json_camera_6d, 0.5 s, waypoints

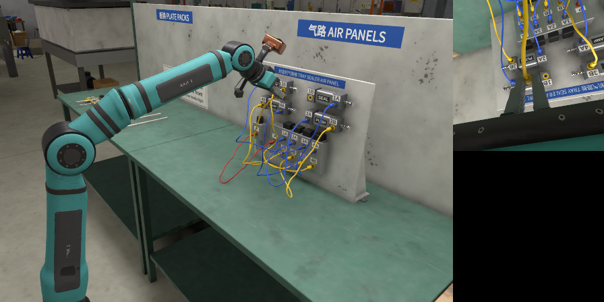R 181 -194 1212, 66 42 62, -52 -35 78, 13. Base. Camera 1597, 0 -91 -41
{"arm": {"position": [0.181, -0.194, 1.212], "rotation": [-0.546, 0.838, 0.010, -0.515, -0.345, 0.785], "gripper": 0.013}, "base": [0.000, 0.000, 0.000]}

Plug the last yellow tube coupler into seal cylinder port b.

{"arm": {"position": [0.271, -0.229, 1.299], "rotation": [-0.507, 0.861, -0.038, -0.609, -0.327, 0.723], "gripper": 0.000}, "base": [0.000, 0.000, 0.000]}
